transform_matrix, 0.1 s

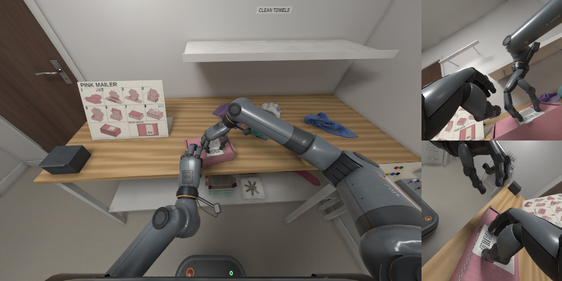R 549 -17 80, 1 0 -100, -17 99 0, 42, tips 16 17 123, 26 76 125, 6 76 124, -15 76 121. L 455 42 150, 89 -13 -44, -45 -11 -89, 30, tips 17 -23 124, 26 -70 125, 6 -70 125, -13 -40 66. Base. Head 0 46. Camera 129 0 564, 70 0 -72, 0 -100 0
right matrix: -0.986 -0.165 0.006 0.549 -0.165 0.986 0.003 -0.017 -0.007 0.002 -1.000 0.080; gripper: 0.042; thumb: 0.016 0.017 0.123; index: 0.026 0.076 0.125; middle: 0.006 0.076 0.124; ring: -0.015 0.076 0.121
left matrix: -0.065 -0.452 0.890 0.455 -0.985 -0.111 -0.128 0.042 0.157 -0.885 -0.438 0.150; gripper: 0.030; thumb: 0.017 -0.023 0.124; index: 0.026 -0.070 0.125; middle: 0.006 -0.070 0.125; ring: -0.013 -0.040 0.066
base: 0.000 0.000 0.000
head: 0.000 0.800

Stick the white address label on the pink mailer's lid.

right matrix: -0.987 -0.164 -0.003 0.549 -0.164 0.987 0.002 -0.018 0.002 0.003 -1.000 0.088; gripper: 0.058; thumb: 0.017 0.007 0.123; index: 0.027 0.087 0.125; middle: 0.006 0.088 0.125; ring: -0.016 0.085 0.121
left matrix: -0.065 -0.453 0.889 0.455 -0.985 -0.112 -0.128 0.042 0.157 -0.885 -0.439 0.149; index: 0.025 -0.069 0.125
head: -0.002 0.801
